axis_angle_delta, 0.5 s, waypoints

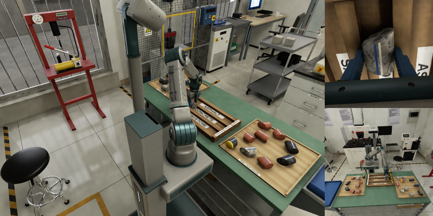R 463 340 50, 0 1 -100, 100 1 0, 49. Base. Camera -386 -467 886, 46 65 -60, 81 -59 -1

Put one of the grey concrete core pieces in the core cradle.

position: 0.0 -0.1 -0.4; rotation: 0.71 -0.57 -0.42 0.1; gripper: 6.0
